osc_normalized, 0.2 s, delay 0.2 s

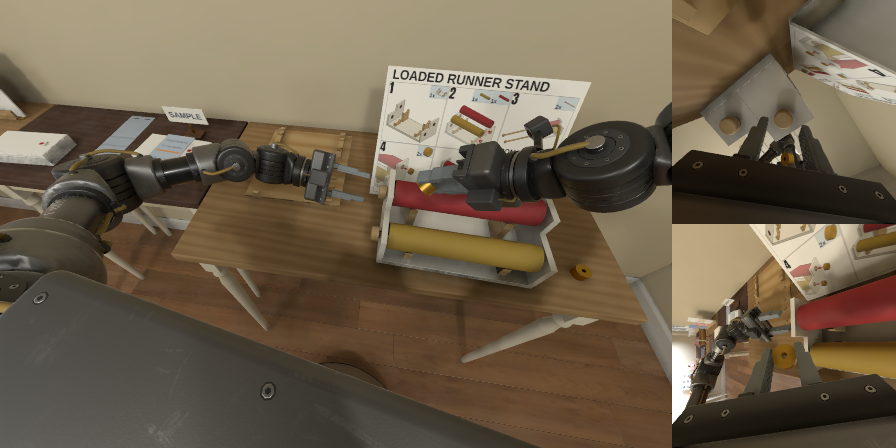R 474 -33 207, 33 70 -63, 27 -71 -65, 30. L 532 96 97, 12 -98 -15, 66 -3 75, 43. Base. Camera 120 23 526, 56 18 -81, 31 -95 0

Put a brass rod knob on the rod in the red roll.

[0.095, -0.314, 0.024, 0.134, 0.158, -0.156, 0.99, 0.000, 0.000, 0.000, 0.000, 0.000, 0.000, 0.21, 0.000, 0.000, 0.000]
